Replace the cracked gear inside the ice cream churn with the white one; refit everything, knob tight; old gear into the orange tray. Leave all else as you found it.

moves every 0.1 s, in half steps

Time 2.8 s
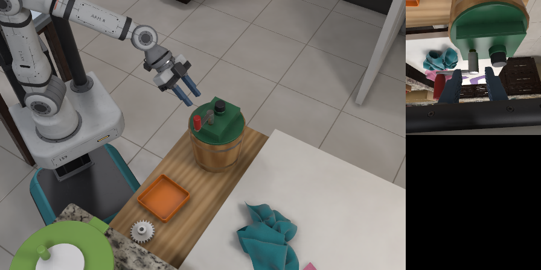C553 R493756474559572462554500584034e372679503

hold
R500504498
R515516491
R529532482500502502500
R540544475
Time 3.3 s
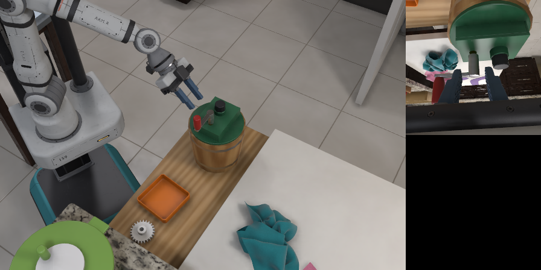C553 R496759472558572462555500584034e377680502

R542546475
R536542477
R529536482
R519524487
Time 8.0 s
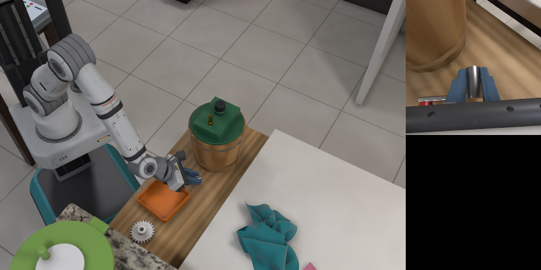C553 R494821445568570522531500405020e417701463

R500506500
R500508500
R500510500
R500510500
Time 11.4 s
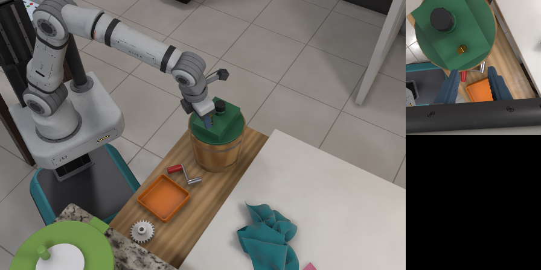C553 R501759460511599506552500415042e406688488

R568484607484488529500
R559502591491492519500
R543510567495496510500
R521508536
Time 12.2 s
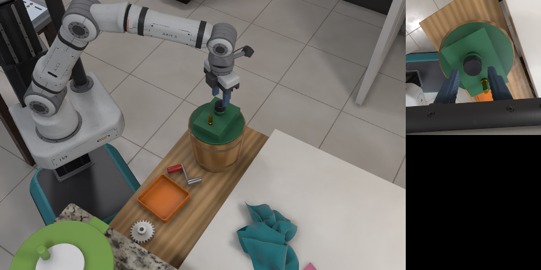C553 R512760477500600500556500417042e421695494

R498530498
R498538498500498498500
R498534500
R498526500
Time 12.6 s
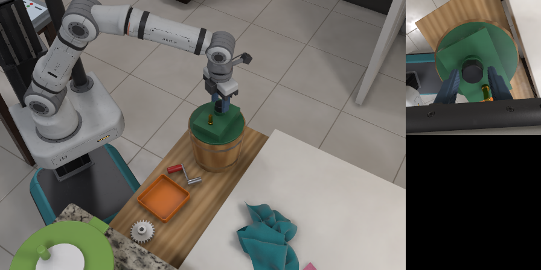C553 R512767477500600500557500418042e421695494

R500518500
R500510500
hold
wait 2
R500500500500500500460
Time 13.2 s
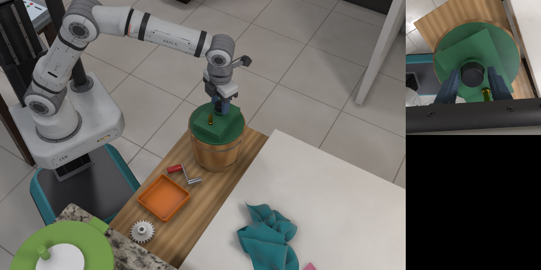C553 R512769477500600500557500418042e421695494

R500500500500500500460
R500500500500500500460
R500500500500500500466
hold
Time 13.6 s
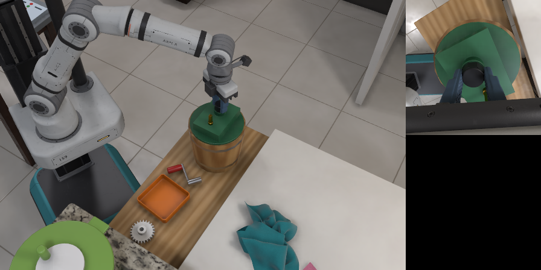C553 R512769477500600500557500418030e421695494

hold
R502500498500476500500
R502500498500430500500
R502498498500392500500
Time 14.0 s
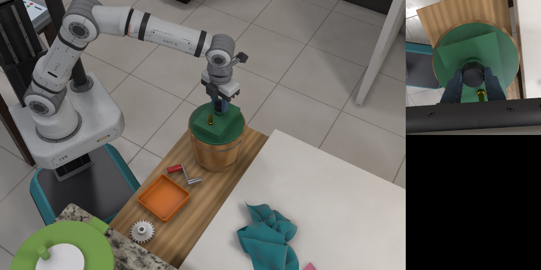C553 R512769477500600500578500438030e421695494

R502498498500376500500
R500498498500374500500
R500498500500376500500
R500498500500376500500
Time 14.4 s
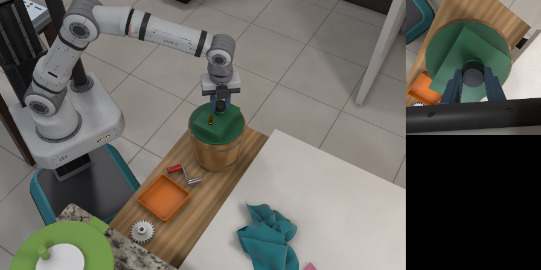C553 R512769477500600500598500519030e422695494

R500498500500376500500
R500498500502376500500
R498498498502376500500
R498498498502376500500
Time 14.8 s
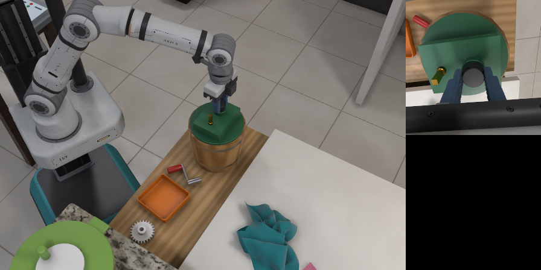C553 R512769477500600500558500581030e422695494

R498498498502376500500
R498498498502376500500
R498498498502378500500
R498498498502378500500
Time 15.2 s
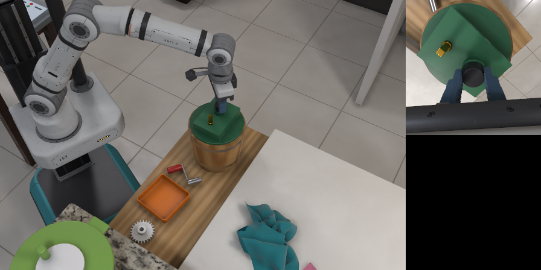C553 R512769478500600500466500594030e422695494

R498498496502376500500
R498498496502376500500
R498498496502376500500
R498498496502378500500
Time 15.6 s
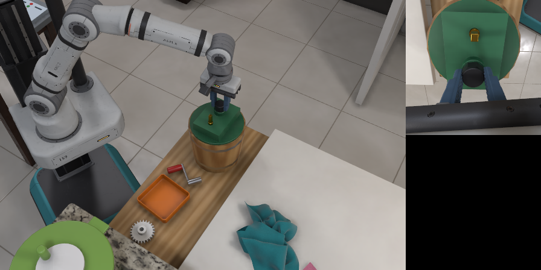C553 R512769478501600500411501545030e421695494

R498498496500378500500
R498498494500376500500
R500498494500376500500
R500500494500376500500
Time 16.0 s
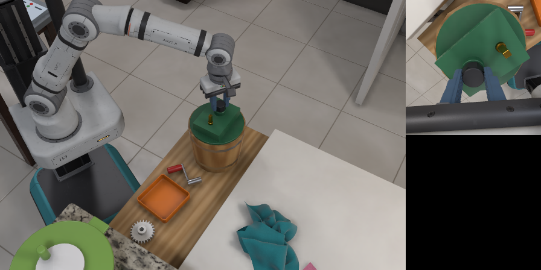C553 R512769478501600500408501462030e421695494

R500498494500376500500
R500500494500402500500
R502500496500448500500
hold
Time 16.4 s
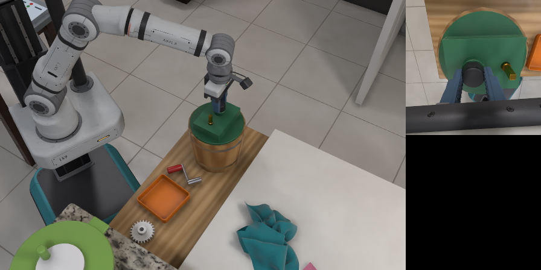C553 R512769478500600500451500413030e421695494

R502500496
hold
R500500500500500500500
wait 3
R500500500500500500514
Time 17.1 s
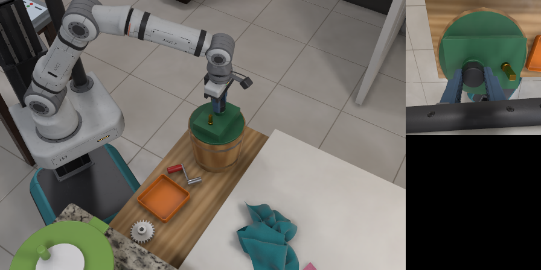C553 R512769478500600500451500413030e421695494

R500500500500500500510
hold
hold
R500500500500504500500
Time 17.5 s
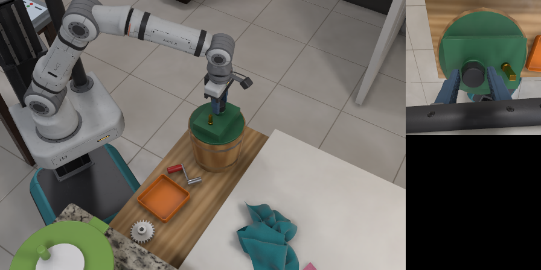C553 R512769478500600500451500413040e421695494

R500500498500540500500
R502498496500584500500
R502498496500614500500
R500500500500620500500
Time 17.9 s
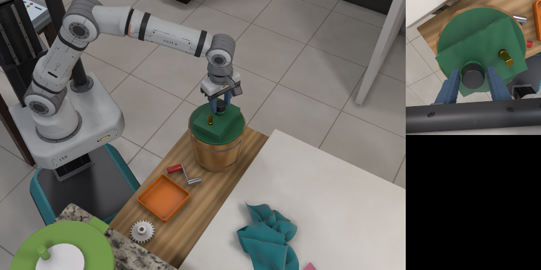C553 R512769477500600500416500445040e421695494

R498500500500622500500
R500500500500622502500
R500498500500622502500
R500500500500620500500
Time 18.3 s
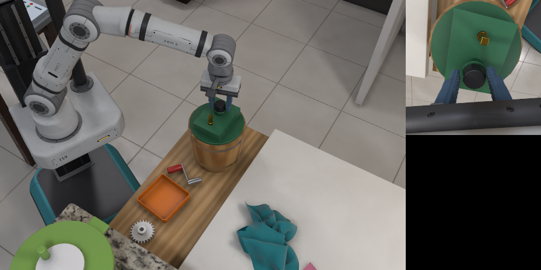C553 R512769477500600500407500537040e422695493

R498500502500620500500
R500500500500622500500
R502500500500622502500
R500500500500622500500
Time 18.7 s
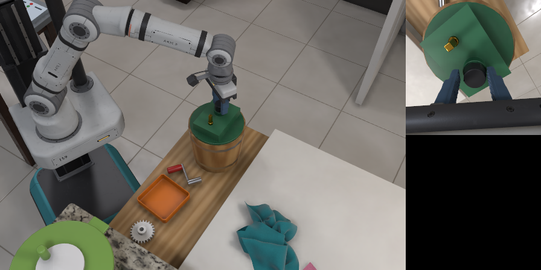C553 R512769477500600500456500590040e422695493

R498500500500620500500
R498498500500620500500
R500498500500622502500
R500500500500622502500
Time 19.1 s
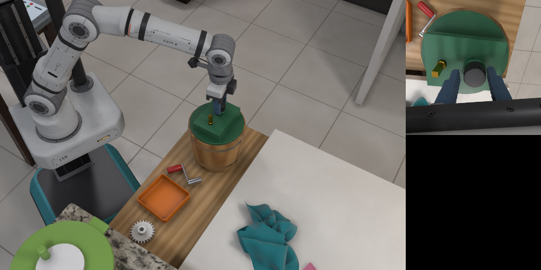C553 R512769477500600500548500588040e421695493

R500500500500622500500
R500500500500620500500
R500500500500620500500
R500500500500622500500
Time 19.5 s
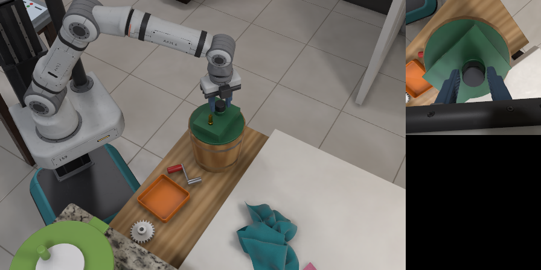C553 R512769477500600501597500523040e422695493

R500500500500622500500
R500498500500622500500
R500500500500620500500
R500500500500620502500
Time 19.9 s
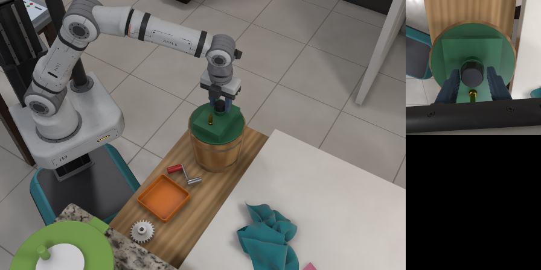C553 R512769477500600501582500442040e421695493

R500500502500620502500
R500500500498618500500
R498500500498584500500
R498498500500540500500
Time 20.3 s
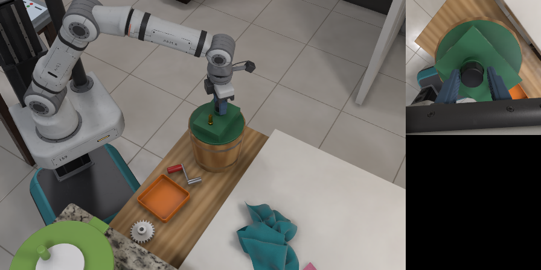C553 R512769477500600500527500404040e422695494

hold
hold
hold
R500500500500498500460
hold
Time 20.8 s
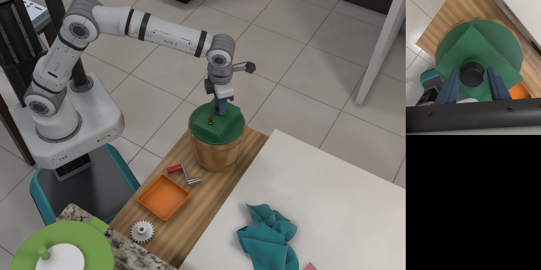C553 R512769477500600500526500403037e422695493

hold
hold
R500500498500484500500
R500500498500440500500
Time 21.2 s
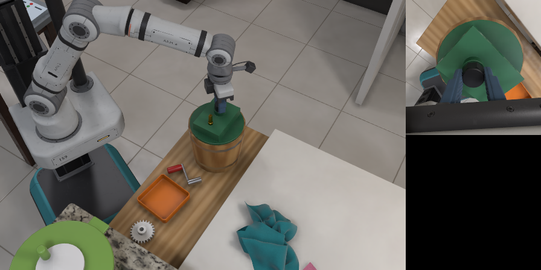C553 R512769477500600501530501404030e422695494

R500500498500400498500
R500500498500380498500
R500498498500378498500
R500498498500378498500
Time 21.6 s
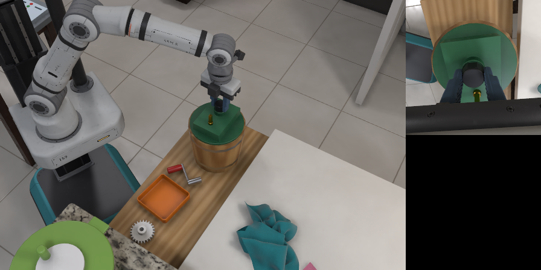C553 R512769477500600500587500451030e422695494

R500498498500378498500
R500500498502378498500
R500500498502378498500
R500500498502378500500
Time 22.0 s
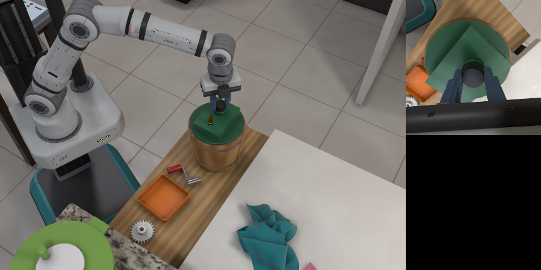C553 R512769477500600500595500532030e422695494

R500500498502378500500
R500500498502378500500
R498500498502378500500
R498500498502378500500
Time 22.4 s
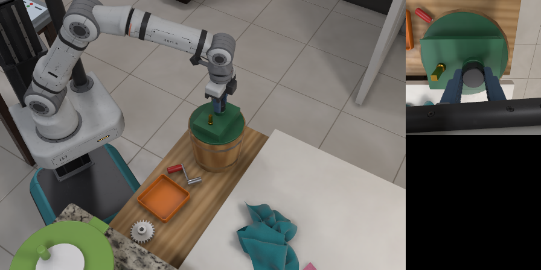C553 R512769477500600500538500592030e422695494

R498500498502380500500
R498500498502380500500
R498498498502378500500
R498498496502378500500
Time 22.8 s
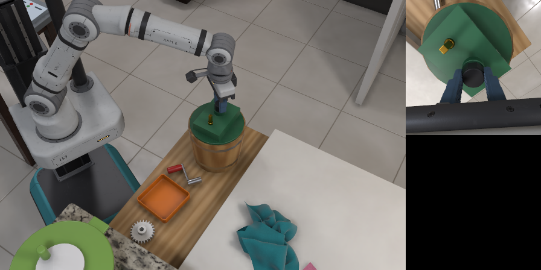C553 R512769478500600500457501590030e421695494

R498498496502378500500
R498500496502378500500
R498500496502378502500
R498500496502378502500
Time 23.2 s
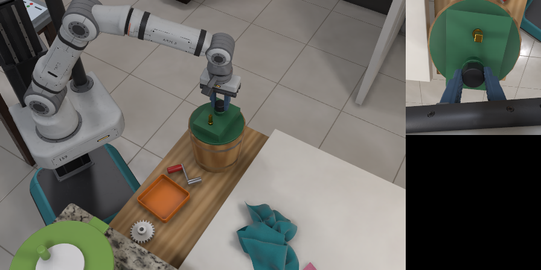C553 R512768478501600500404501527030e421695494

R500500496502378502500
R500500496500378502500
R500500496500378500500
R500500496500378500500
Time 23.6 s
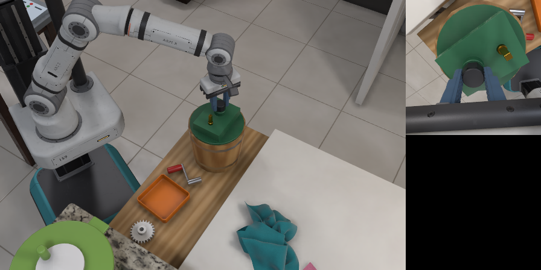C553 R512768478501600500416501446030e421695494

R500500496500396500500
R500500496500440500500
R500500496500478500500
hold
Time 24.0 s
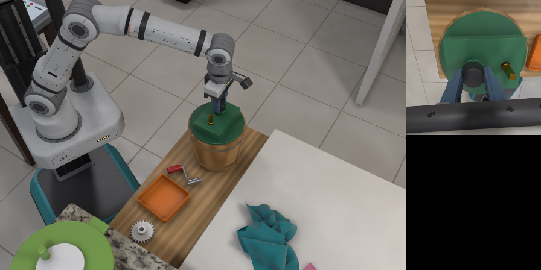C553 R512768478500600500450501413030e421695494

hold
R500500500
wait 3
R500500498500500500514
R500500498500500500510
hold
